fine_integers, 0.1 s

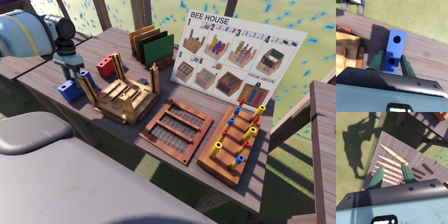R 440 -369 297, -1 0 -100, 77 63 -1, 48. L 431 628 57, -30 -1 -96, -5 100 0, 48. Base. Head 29 52. Camera 189 36 478, 55 30 -78, 48 -88 0
43971,-36874,29724,-13456,-28341,113,4827,43123,62821,5749,670,-28400,71,4759,0,0,0,5003,8989

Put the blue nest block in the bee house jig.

43974,-36876,29719,-13456,-28340,114,4827,43122,62818,5749,546,-28403,53,2559,0,-7,0,4997,8987
